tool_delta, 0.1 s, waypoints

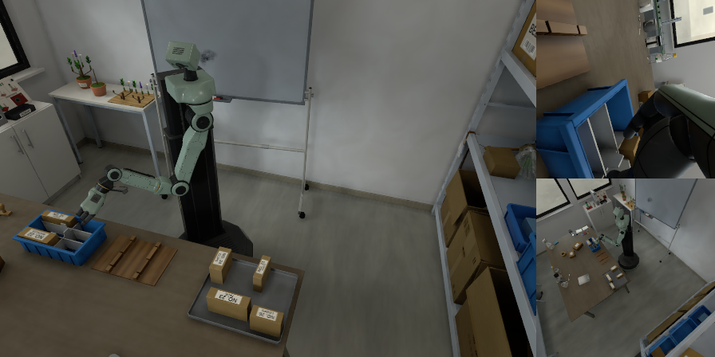R -869 1184 1174, -63 78 4, -6 0 -100, 32, tips 19 21 148, 20 92 150, 8 53 89, -13 48 79. Base. Camera 1334, 1 62 79, 100 -2 0

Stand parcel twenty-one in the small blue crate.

R558518455494501492499t500499500i500500499m500500501r500500500 B501500500
